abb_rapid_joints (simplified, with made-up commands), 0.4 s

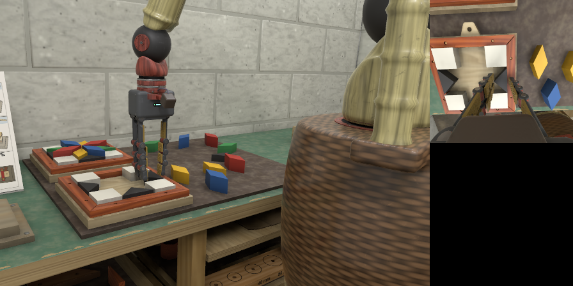R joints -21 16 41 99 0 23 32, 501 173 928, 0 0 -100, -18 -98 0, 38. Torso joints 343. Base. Camera -138 673 1186, 65 -73 -23, -74 -67 5
MoveAbsJ [-20.9,15.8,41.1,99.2,-0.5,22.8,31.9], v10, fine, tool0;
g_MoveTo 37.6;
Set_torso [343.2];
Set_base [0.0,0.0,0.0];

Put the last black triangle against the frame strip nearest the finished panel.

MoveAbsJ [-17.0,13.0,40.2,100.9,-0.1,24.9,36.0], v100, fine, tool0;
g_MoveTo 46.6;
Set_base [0.1,0.1,0.0];
